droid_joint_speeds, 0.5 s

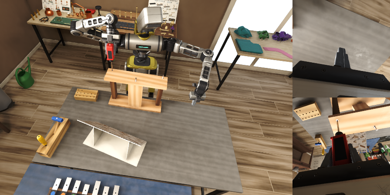R joints 143 60 -84 128 114 -104 73, 309 -219 1229, 50 -3 -86, 5 100 -1, 42. L joints 96 69 -106 88 92 -80 19, 450 421 911, 0 0 -100, 0 100 0, 0. Torso joints 408. Base. Camera 1228 -14 1921, -63 5 -78, -2 100 8

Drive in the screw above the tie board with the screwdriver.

[0.11, -0.09, 0.01, -0.21, 0.07, -0.09, -0.10, 0.71, 0.00, 0.00, 0.00, 0.00, 0.00, 0.00, 0.00, 1.00, 0.000, 0.000, 0.000, 0.000]
